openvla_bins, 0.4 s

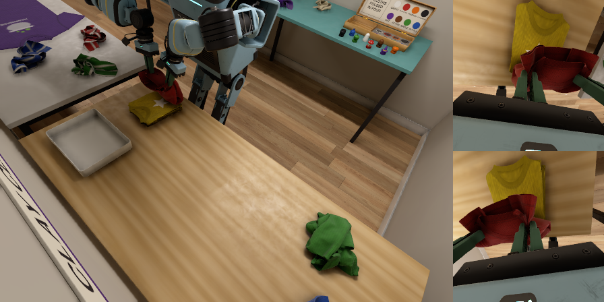R -348 -372 1111, -3 79 61, -76 -42 50, 8. L -252 -303 1066, -34 55 77, -67 -71 21, 7. Base. Camera 844, 10 -62 -78

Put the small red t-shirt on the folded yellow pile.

117 147 131 130 130 126 18 116 147 130 131 131 126 17 128 128 128
